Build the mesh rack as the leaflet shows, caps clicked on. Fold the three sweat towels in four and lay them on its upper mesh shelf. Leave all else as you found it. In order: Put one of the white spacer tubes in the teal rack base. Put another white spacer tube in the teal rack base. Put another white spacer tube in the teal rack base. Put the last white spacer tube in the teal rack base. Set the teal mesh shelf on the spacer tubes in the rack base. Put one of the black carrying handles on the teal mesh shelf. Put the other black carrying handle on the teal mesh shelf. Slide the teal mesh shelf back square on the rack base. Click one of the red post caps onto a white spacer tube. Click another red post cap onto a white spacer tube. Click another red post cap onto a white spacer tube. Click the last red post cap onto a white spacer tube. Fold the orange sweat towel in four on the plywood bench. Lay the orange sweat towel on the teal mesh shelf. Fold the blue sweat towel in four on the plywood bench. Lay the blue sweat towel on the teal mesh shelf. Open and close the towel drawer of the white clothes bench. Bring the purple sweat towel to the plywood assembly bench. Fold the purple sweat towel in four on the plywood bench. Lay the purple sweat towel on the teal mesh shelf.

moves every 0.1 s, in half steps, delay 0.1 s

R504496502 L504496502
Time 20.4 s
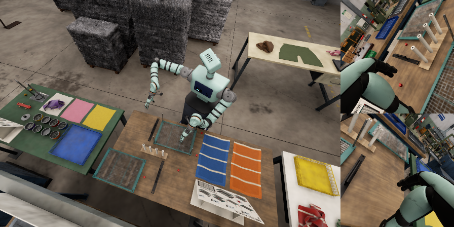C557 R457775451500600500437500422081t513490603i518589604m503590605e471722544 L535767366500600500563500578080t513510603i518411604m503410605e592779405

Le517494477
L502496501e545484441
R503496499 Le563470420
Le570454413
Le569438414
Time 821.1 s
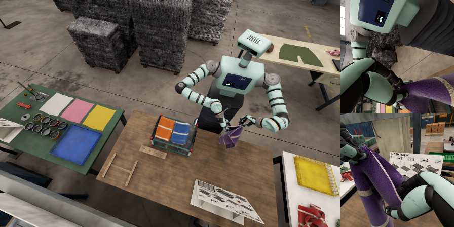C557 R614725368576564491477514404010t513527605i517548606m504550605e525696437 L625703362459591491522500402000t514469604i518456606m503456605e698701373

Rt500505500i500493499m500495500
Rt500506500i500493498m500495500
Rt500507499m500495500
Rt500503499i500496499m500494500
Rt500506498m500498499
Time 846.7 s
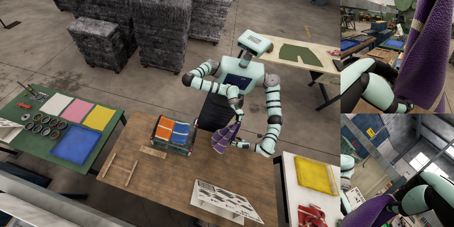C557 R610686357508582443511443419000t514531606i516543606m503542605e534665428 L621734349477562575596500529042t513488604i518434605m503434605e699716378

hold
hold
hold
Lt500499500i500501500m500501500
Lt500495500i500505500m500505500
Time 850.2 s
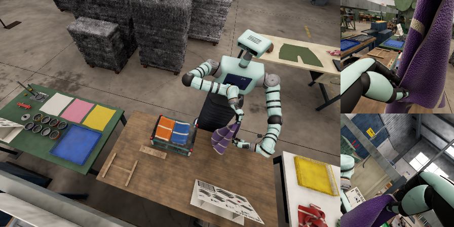C557 R610686357508582443511443419000t514531606i516543606m503542605e534665428 L621734349477562575596500529000t515469605i520457606m502462605e699716378

hold
hold
hold
hold
hold
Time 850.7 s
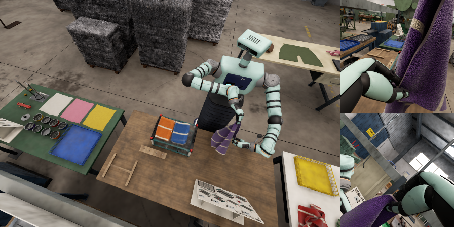C557 R610686357508582443511443419000t514531606i516543606m503542605e534665428 L621734349477562575596500529000t515469605i520457606m502462605e699716378

hold
hold
hold
hold
hold
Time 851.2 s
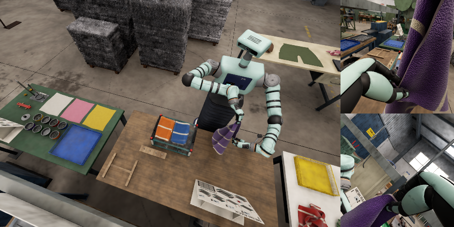C557 R610686357508582443511443419000t514531606i516543606m503542605e534665428 L621734349477562575596500529000t515469605i520457606m502462605e699716378

hold
hold
hold
hold
hold
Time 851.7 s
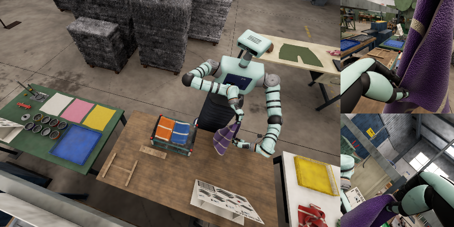C557 R610686357508582443511443419000t514531606i516543606m503542605e534665428 L621734349477562575596500529000t515469605i520457606m502462605e699716378

hold
hold
hold
hold
hold
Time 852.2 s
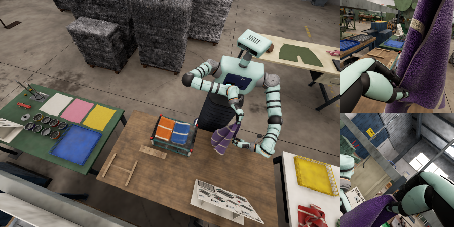C557 R610686357508582443511443419000t514531606i516543606m503542605e534665428 L621734349477562575596500529000t515469605i520457606m502462605e699716378

hold
hold
hold
hold
hold
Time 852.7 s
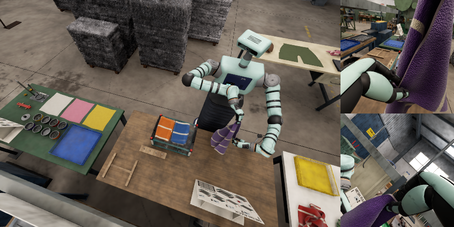C557 R610686357508582443511443419000t514531606i516543606m503542605e534665428 L621734349477562575596500529000t515469605i520457606m502462605e699716378

hold
hold
hold
hold
hold
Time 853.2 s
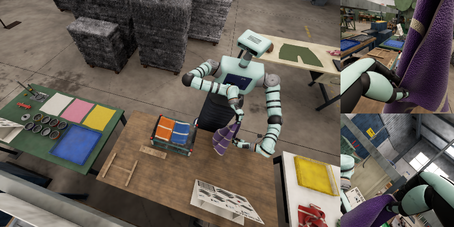C557 R610686357508582443511443419000t514531606i516543606m503542605e534665428 L621734349477562575596500529000t515469605i520457606m502462605e699716378

hold
hold
hold
hold
hold
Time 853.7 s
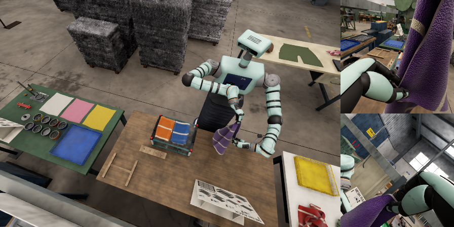C557 R610686357508582443511443419000t514531606i516543606m503542605e534665428 L621734349477562575596500529000t515469605i520457606m502462605e699716378

hold
hold
hold
hold
hold
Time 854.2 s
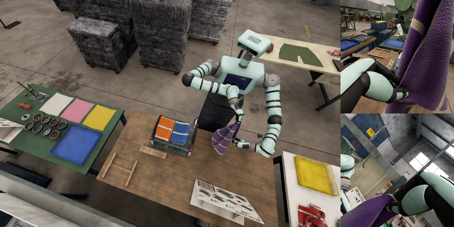C557 R610686357508582443511443419000t514531606i516543606m503542605e534665428 L621734349477562575596500529000t515469605i520457606m502462605e699716378

hold
hold
hold
hold
hold
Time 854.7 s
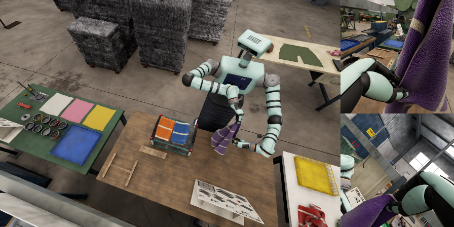C557 R610686357508582443511443419000t514531606i516543606m503542605e534665428 L621734349477562575596500529000t515469605i520457606m502462605e699716378

hold
hold
hold
hold
hold
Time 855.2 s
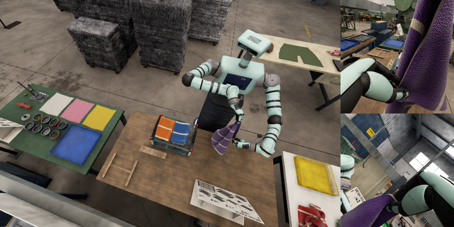C557 R610686357508582443511443419000t514531606i516543606m503542605e534665428 L621734349477562575596500529000t515469605i520457606m502462605e699716378

hold
hold
hold
hold
hold
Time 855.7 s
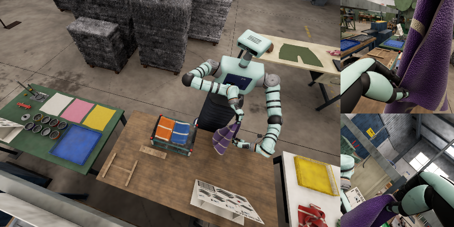C557 R610686357508582443511443419000t514531606i516543606m503542605e534665428 L621734349477562575596500529000t515469605i520457606m502462605e699716378

hold
R490490493499502502500 L504486491491492501500
R478484486499506502500 L506476481483482499500
R474484484498508499500 L508472477481478498500
R474486484498508499500 L508472477480478500500
R474488484497508501500e498492506 L506472476480480500500
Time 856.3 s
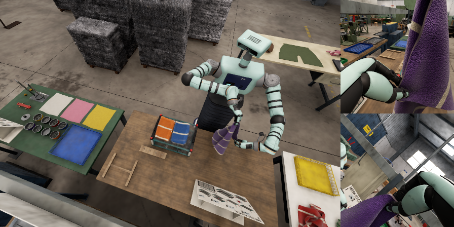C557 R605684353505582442507442419000t514531606i516543606m503542606e533665429 L622729343468570564591504541000t515469605i520457606m502462605e703716378

R472488484497508501500 L506470476481478498500
R470488483497508501500 L507468479481478498500
R472490484498508499500 L507466479480480500500
R472492484498510499500 L508466477480480500500
R472492484497510501500 L508466477480478500500
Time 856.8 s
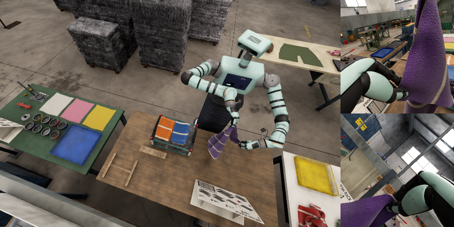C557 R597681348500581441501441419000t514531606i516543606m503542606e532664431 L624722335458580542581512557000t515469605i520457606m502462605e710714378

R472494484497508501500 L508466477480478500500
R472494484497508501500 L507464479481478498500
R471496481497508501500 L507462479481478498500
R473496482498508499500 L504460480480478500500
R475498483498508499500 L504460480480478500500
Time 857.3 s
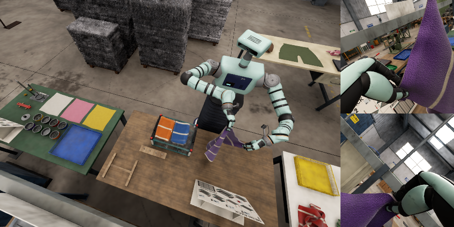C557 R589681342495580440495439421000t514531606i516543606m503542606e532665431 L625713328452586517568524570000t515468605i520457606m502462605e715710378

R475498483497508501500 L502460481481480498500
R477500482497508501500 L502460481481480498500i496517492
R477500482498508499500 L502460481481478498500
R478500480498508499500 L499460482481478498500
R480500481497508501500 L497460481480478500500
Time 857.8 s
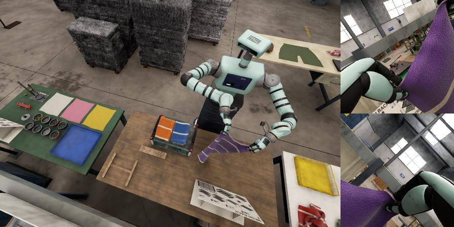C557 R582681336491579439489438422000t514531606i516543606m503542606e532667430 L626702320453588491553536577000t514468605i518456606m502461605e716706377

R482500481497508501500 L495460481478480499500
R483500479497508501500e511500490 L495460482479480498500
R483498479497508501500 L494460484481478498500
R485496480498508499500 L492460483480478500500
R485498478498508499500 L490462483478478499500
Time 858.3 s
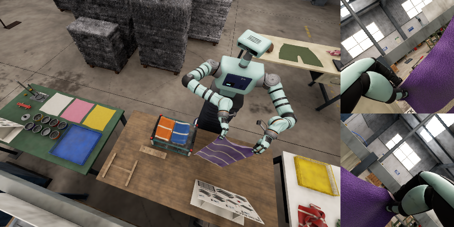C557 R577682329485578439483437424000t514531606i516543606m503542606e534667428 L625692314458584466537550578000t514468605i518456606m502461605e712703375

R487498479497508501500 L490462483480478500500
R488496477497508501500 L490464483481478498500
R489496480497508501500 L491466485481480498500
R494496489 L495478491487488499500
R498496499498502499500 L498490499496496500500
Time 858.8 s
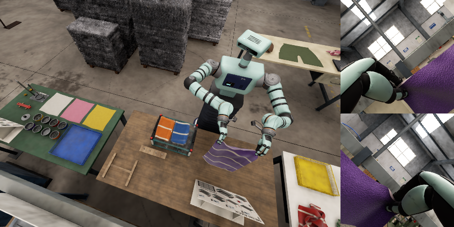C557 R573682323481577439478436426000t514531606i516543606m503542606e538669424 L622682307467576444523564574000t514468605i518456606m502461605e703701374

L500496504
hold
hold
hold
R501498503
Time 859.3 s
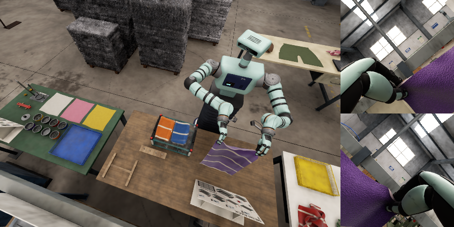C557 R573682323481576439477436427000t514531606i516543606m503542605e538669424 L622682307467576443523564573000t514468605i518456606m502461605e702701373

hold
R503496503
R503496503
hold
hold
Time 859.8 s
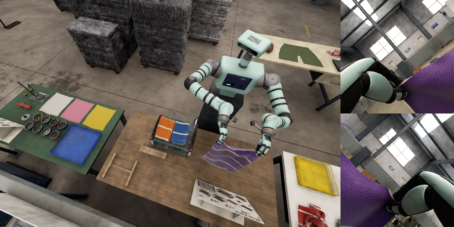C557 R573682322481576439477436427000t514531606i516543606m503542605e538669424 L622682307467576444523564573000t514468605i518456606m502461605e702701373

hold
hold
hold
hold
hold
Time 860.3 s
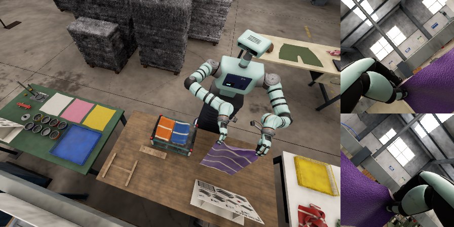C557 R573682322481576439477436427000t514531606i516543606m503542605e538669424 L622682307467576444523564573000t514468605i518456606m502461605e702701373

hold
hold
hold
hold
hold
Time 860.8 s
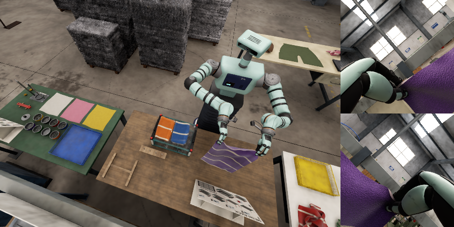C557 R573682322481576439477436427000t514531606i516543606m503542605e538669424 L622682307467576444523564573000t514468605i518456606m502461605e702701373

hold
hold
hold
hold
hold
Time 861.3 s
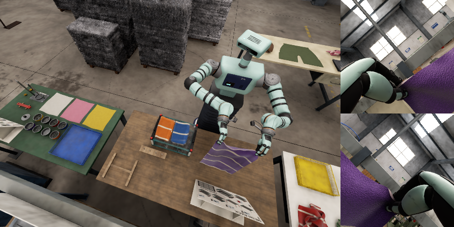C557 R573682322481576439477436427000t514531606i516543606m503542605e538669424 L622682307467576444523564573000t514468605i518456606m502461605e702701373

hold
hold
hold
hold
hold
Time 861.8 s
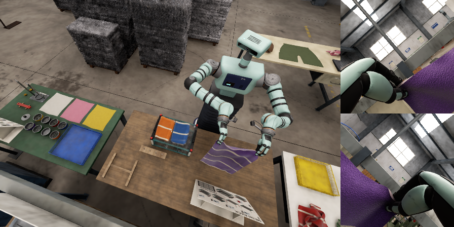C557 R573682322481576439477436427000t514531606i516543606m503542605e538669424 L622682307467576444523564573000t514468605i518456606m502461605e702701373

hold
B500505500
B500515500
B500526501
B500537501
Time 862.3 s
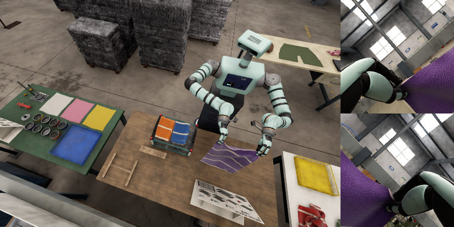C557 R575682322481576438477436427000t514531606i516543606m503542605e541669423 L624682307468576443523564573000t514468605i518456606m502461605e705701373

B500546501
B500554501
B500559501
B500563501
B500564502
